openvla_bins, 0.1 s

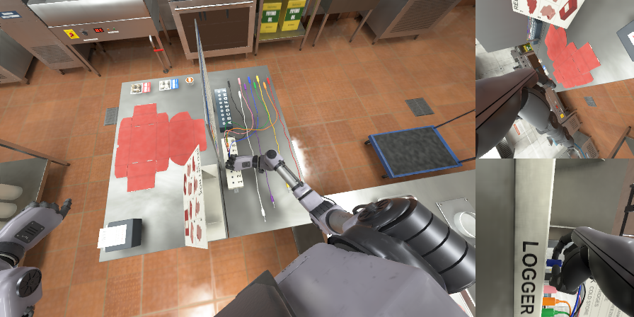R -49 2 845, -69 -39 60, -72 47 -52, 0, tips 13 36 107, 22 57 109, 5 45 63, -12 43 55, -28 40 51. L -573 160 464, -77 -19 60, -59 57 -57, 71, tips 15 12 123, 26 -104 124, 5 -44 74, -11 -40 66, -27 -37 59. Base. Head -34 69. Camera 843, 0 -36 -93

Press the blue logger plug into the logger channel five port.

128 128 129 128 128 128 1 128 128 128 128 128 128 128 128 128 128 128 128 128 128 128 128 128 128 128 128 128 190 128 128 128 128 128 128 128 128 128 128 128 128 128 128 128 128 128 128 128 128
